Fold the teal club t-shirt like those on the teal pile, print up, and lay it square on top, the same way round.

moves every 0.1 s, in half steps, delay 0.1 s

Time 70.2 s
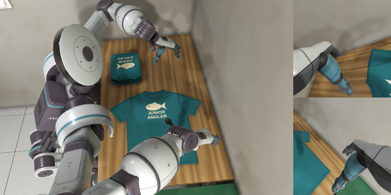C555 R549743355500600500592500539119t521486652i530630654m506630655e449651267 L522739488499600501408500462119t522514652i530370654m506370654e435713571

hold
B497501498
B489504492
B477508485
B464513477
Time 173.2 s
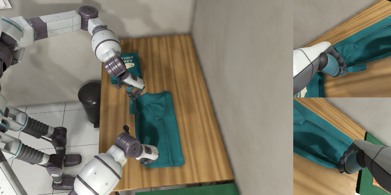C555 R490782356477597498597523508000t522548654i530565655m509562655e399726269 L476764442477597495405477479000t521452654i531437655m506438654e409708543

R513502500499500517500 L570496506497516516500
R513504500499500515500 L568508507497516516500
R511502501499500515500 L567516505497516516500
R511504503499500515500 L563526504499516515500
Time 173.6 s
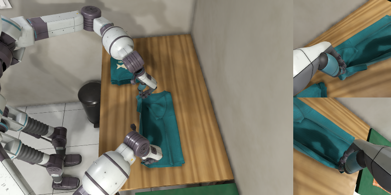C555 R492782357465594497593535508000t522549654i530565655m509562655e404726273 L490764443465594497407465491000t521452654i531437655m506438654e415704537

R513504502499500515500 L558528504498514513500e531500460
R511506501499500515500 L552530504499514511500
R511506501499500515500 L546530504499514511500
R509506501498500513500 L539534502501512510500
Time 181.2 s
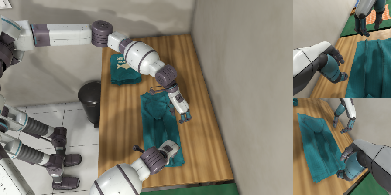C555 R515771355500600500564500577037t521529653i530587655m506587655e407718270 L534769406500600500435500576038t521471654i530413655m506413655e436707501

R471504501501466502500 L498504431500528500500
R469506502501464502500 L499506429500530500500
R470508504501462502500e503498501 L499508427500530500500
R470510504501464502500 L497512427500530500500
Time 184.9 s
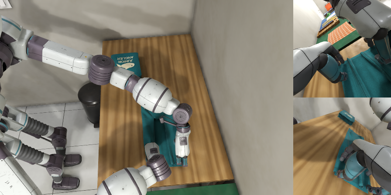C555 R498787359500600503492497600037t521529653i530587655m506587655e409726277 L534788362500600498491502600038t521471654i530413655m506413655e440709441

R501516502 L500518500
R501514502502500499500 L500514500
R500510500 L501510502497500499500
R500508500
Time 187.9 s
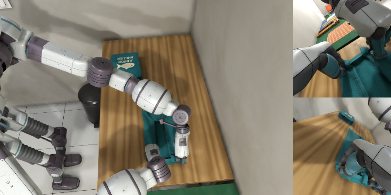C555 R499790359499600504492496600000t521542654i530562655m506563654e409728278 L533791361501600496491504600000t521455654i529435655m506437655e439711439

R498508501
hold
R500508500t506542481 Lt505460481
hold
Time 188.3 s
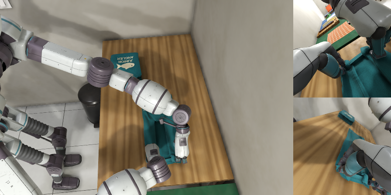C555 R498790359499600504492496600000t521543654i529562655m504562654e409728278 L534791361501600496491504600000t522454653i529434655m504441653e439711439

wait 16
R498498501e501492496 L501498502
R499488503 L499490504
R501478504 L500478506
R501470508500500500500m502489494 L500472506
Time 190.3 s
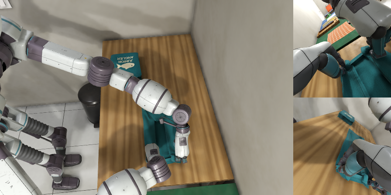C555 R498789359499600504492496600000t521543654i529563655m505561653e409726277 L534790362501600496491504600000t522454653i529434655m505441653e439711441

R499464509497500499500 L501466508
R499466509 L498468507
R499468511496500499500t505542481 L499468511
R500470513494500502500m503492496 L500470513
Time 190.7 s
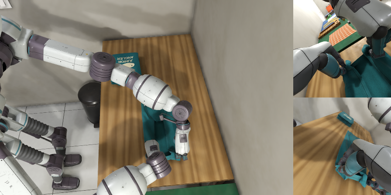C555 R498782361500600503492497600000t521544654i529563655m504559652e410724277 L533784363501600496491504600000t522454653i529434655m505441653e441709448

R499472515494500500500 L499470515498500501500
R497476516494500500500m502491495 L499474515
R498482513494500500500 L498480513498500501500e504490526
R499486511 L499486511498500501500e504490520
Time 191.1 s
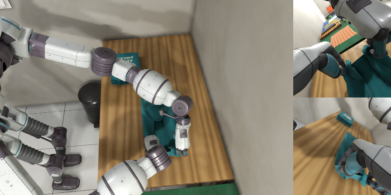C555 R498776363500600499492501600000t521544654i529563655m506560653e412722277 L533778366501600496491504600000t522454653i529434655m505441653e442708455

R498494507498500501500 L500494506
hold
hold
hold
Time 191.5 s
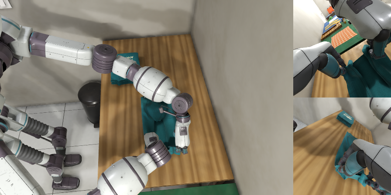C555 R498774365500600497492503600000t521544654i529563655m504558652e413721278 L533776367500600495491505599000t522454653i529434655m505441653e443707457

hold
R498492507497500499500 L501490508498500501500
R498482513 L501482515496500499500
R497472522496500499500 L501474523
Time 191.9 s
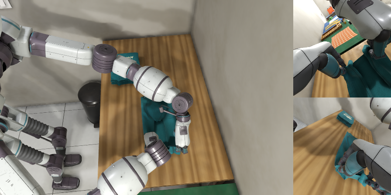C555 R498773366500600496492504600000t521544654i529563655m504558652e414721278 L533774369500600494491506599000t522454653i529434655m505441653e443706460

R496470527 L497472524496500499500
R496468531496500499500e518482509 L499468528494500500500i499526487
R496468531494500500500 L498468532494500500500
R496466533494500500500 L499468536494500500500
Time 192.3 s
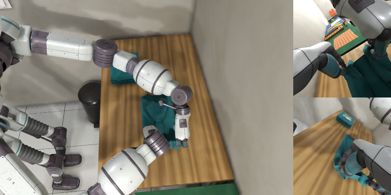C555 R497767371500600493492507599000t521544654i529563655m504558652e416719279 L533768373501600490491510599000t522454653i530434655m505442653e443706466

R494468538494500500500 L498470539494500500500m502509495
R493468542492500501500 L497472543492500501500
R495468548491500499500 L499470547492502501500e492498553
R492474551491500499500 L499474553492502501500e493498555
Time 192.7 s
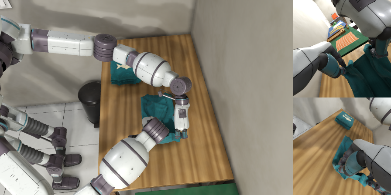C555 R496761379500599487492513599000t521544654i529563655m504558652e421716283 L533762381501599486491514599000t522453653i530434655m504443652e442706477

R491476556491500499500 L497476556491500499500e490502558
R492478558492500501500 L497478560491500499500e485506558
R492476564489500499500 L498478564491500499500e483506556
R490482566489500499500 L497484568490500501500e482508554
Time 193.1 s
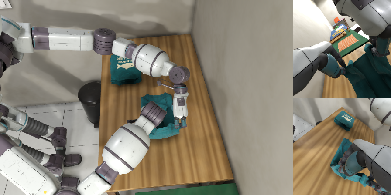C555 R494755390501598481492519598000t521544654i529563655m504558652e427714290 L532756393502598480492520598000t522453653i530434655m504443652e440706489

R491484568489500499500 L496488569490500501500
R492490566489500499500 L496492571489500499500
R491496568489500499500 L496498569489500499500
R491504568489500499500 L496506569489500499500
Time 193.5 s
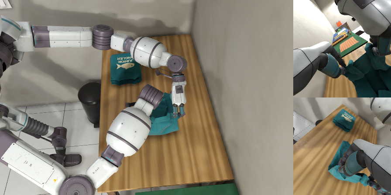C555 R492753405502596472492528596000t521544654i529563655m504558652e437713304 L531754408503596472491528596000t522453653i530434655m504443652e434709503

R494508570489500499500 L496512569489500499500e477518544
R493518568489500499500e528496560 L495520567489502499500
R493522568491500499500 L496524569489500499500
R492528564491500499500 L494530565492500501500
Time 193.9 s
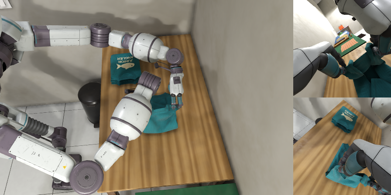C555 R491755417502594466492534594000t521544654i529563655m504558652e441712314 L530756420503594465492535593000t522453653i530434655m504443652e430712510

R493530561491500499500 L495532561492500501500
R494530557491500499500 L496532556491500499500
R494532552491500499500 L496534552491500499500
R495534548491500499500 L497536547492500501500
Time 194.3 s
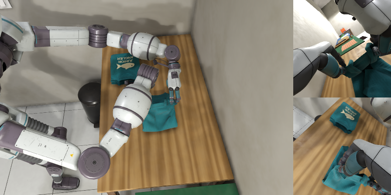C555 R490762430503591459492541591000t521544654i529563655m504558652e446714330 L529763433504591459492541591000t522453653i530434655m504442652e424719516

R496538544493500498500 L497538543494500500500e489516506
R496540539493500498500 L498542539494500500500e491514503
R495542535494500500500 L497540537494500500500
R496542531496500499500 L496544533494500500500
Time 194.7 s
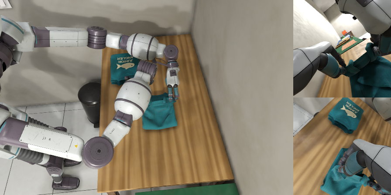C555 R489768438503589455493546589000t521544654i529563655m504558652e447715337 L528770441504589455492546589000t522453653i530434655m504442652e422722517

R497544528496500499500 L499542528496500499500
R498540526496500499500 L499538523496500499500
R497538522496500499500 L499536522497500499500
R496534518e500506519 L498534520497500499500
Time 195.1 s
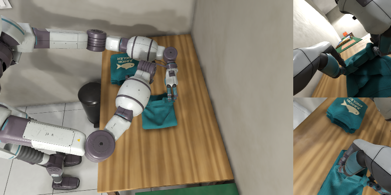C555 R489776444503587451493549587000t521544654i529563655m504558652e447718345 L528778446504587451492549587000t522453653i530434655m504442652e421726516

R496528514497500499500 L499526515
R498518507 L499516509
hold
L502500499500500500500
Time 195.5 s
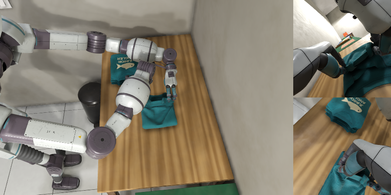C555 R488781446504586450493550586000t521544654i529563655m504558652e447719349 L528783449504587450492550586000t522453653i530434655m504442652e420729514

hold
hold
hold
R500500500
hold
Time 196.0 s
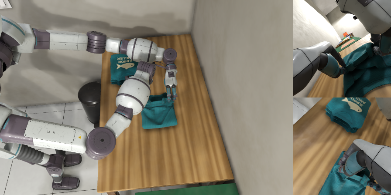C555 R489781446504586450493550586000t521544654i529563655m504558652e447719349 L528783449504587450492550586000t522453653i530434655m504442652e420729514

L500500500
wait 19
R499500504503500501500 L499502504502500499500
R498502507504500501500 L501502508504500501500
R498502507504500501500 L501502508504500501500
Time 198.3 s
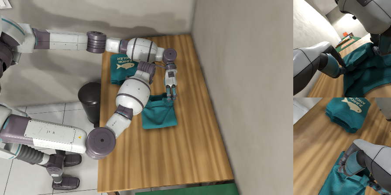C555 R489781447503587451493549587000t521544654i529563655m504558652e447719349 L527783449504587451492549587000t522453653i530434655m504442652e420729514

R500502506504500501500 L500500506504500501500
hold
hold
R498500501
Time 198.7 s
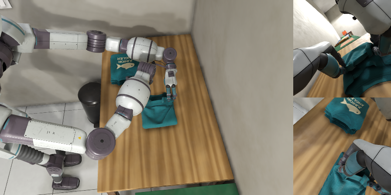C555 R489781448503588453492547588000t521544654i529563655m504558652e446720349 L527783450504588453492547588000t522453653i530434655m504442652e420728515

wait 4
R500502500502500499500t505539483i499476488m502494496 L500500500502500499500t504464484i498524489m502506496
R499502498504500501500t503520492i500493496m501505500 L500500500504500499500t502483492i499508495m501495499
R501502497509502501500t501495499i500516501m501520502 L500500500508500499500t500508499i499488499m501478502
R501500497513502500500t500484500i500521500m501521501 L499500498513500502500t499519501i499480500m500474503e507480508
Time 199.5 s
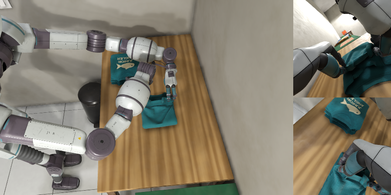C555 R488782448503589454492546589000t521545653i530565655m504561652e446721348 L527783450504589454492546588000t522452653i531433655m504441652e420728516

R501502497519500500500t501480501i500523500m502520501 L499502498520500502500t499523501i499479500m502478501
R503504497523500501500t500487501i500512499m501513501 L499502498523500501500t499514501i500488500m501489500
R502506499527500504500t500496500i500503499m500506501 L497506499526500502500t500504500i500497500m501496500
R503504503528500503500 L499504503527500504500i500501500
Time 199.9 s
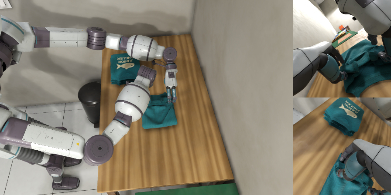C555 R489782448503594465493535594037t522529653i530588655m506585654e444724342 L527784451503594466491535593038t521472653i530412654m506414654e421723518

R501508510528500503500t500501500 L499506511528500503500t500499500
R501512515528500501500 L497506518528502503500t500499500i500501500
R500510525526500502500 L496506525526500502500
R500508532522500501500 L496506531522500501500
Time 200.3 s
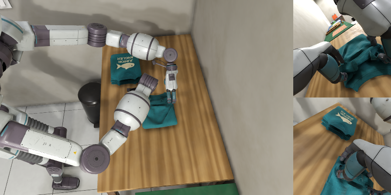C555 R489784451501599485492515598038t522529653i530587654m506587655e439731336 L527785453501599485491515598038t521471653i530413654m506413654e423718519

R498506539519500500500 L494506538518500503500e503476514
R499506540515500501500 L495504542513500502500
R499504542509500501500 L495502542509500501500
R497500543 L495502542
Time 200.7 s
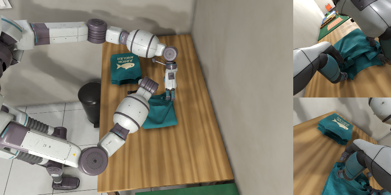C555 R489785460499600499492501600037t522529653i530587654m506587655e437736340 L526786462500600499491501600038t521471653i530413654m506413654e423713522

R497492543 L495492542
R500482538 L494480540
R500464532e515480520 L495464529
R501448521e518472511 L497448522
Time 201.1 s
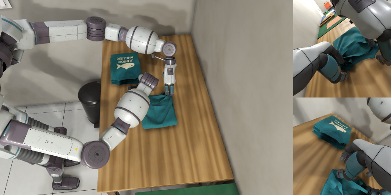C555 R489784467499600500492500600037t522529653i530587654m506587655e438736345 L525785470500600500491500600038t521471653i530413654m506413654e421713526

R503434509 L499436509
R503434501 L500434500e501466516
R501456497 L499458496
hold
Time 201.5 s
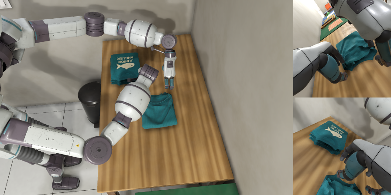C555 R489772470500600500492500600037t522529653i530587654m506587655e442730347 L524773472500600500491500600038t521471653i530413654m506413654e420707530

hold
hold
hold
hold
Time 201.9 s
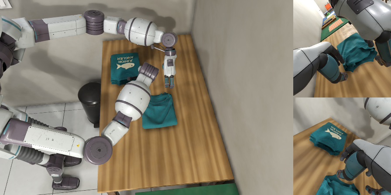C555 R489770470499600500492500600037t522529653i530587654m506587655e442729346 L524771472500600500491500600038t521471653i530413654m506413654e421706530

R500496481 L497500491502500499500
R499494460 L496500480504500501500
R501494445502500499500 L495502472507500502500
R500496443 L494502468507500502500
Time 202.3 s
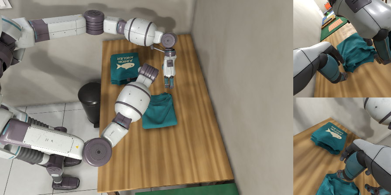C555 R489769466500600500492500600037t522529653i530587654m506587655e441729343 L524771471500600501491499600038t521471653i530413654m506413654e421706530

R501498441503500501500 L490504470508500499500
R499498441503500501500 L491506472508500499500
R500498437503500501500e485498442 L488506470509500501500
R501498434503500501500e484496440 L487508466507500502500
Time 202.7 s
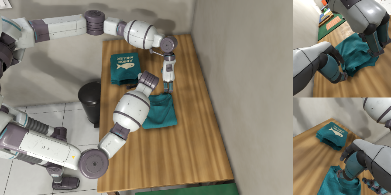C555 R489768454500600502492498600037t522529653i530587654m506587655e439731332 L522772465500600507491493599038t521471653i530413654m506413654e422705529

R506500429503500501500 L485508463508500499500
R503504425504500501500 L483514461509500501500
R505502420504500501500 L479512456511500501500e511492490
R504502418505500503500 L476516453513500502500e511492488
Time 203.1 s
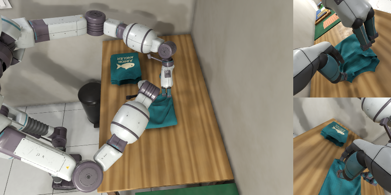C555 R489768440500600504492496600037t522529653i530587654m506587655e435731319 L519774458499599513491487599038t521471653i530413654m506413654e423705527

R506506416505500503500 L473520452513500500500e510496486
R504508418507500502500 L473524456511500501500e508502487
R507508426506500500500 L478524472507500502500
R504516435506500500500 L482526485505500503500
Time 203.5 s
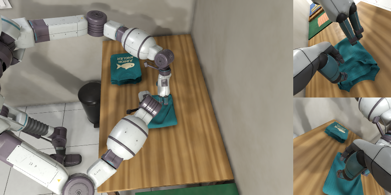C555 R490769423499600509492491599037t522529653i530587654m506587655e428732306 L514778449499598522491478597038t521471653i530413654m506413654e425704525

R506520443504500501500 L485530494504500501500
R504524450505500503500 L489530497
R505524465 L492524503
R504522480503500501500 L498514507
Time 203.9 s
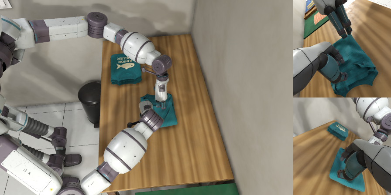C555 R491773410498599513492486599037t522529653i530587654m506587655e421734297 L510785447498597525491475596038t521471653i530413654m506413654e425707524

R503516491502500499500 L500506519500500500500
R501514496502500499500 L497506530
R500510500 L496502539
R500506500 L495502542e487492523
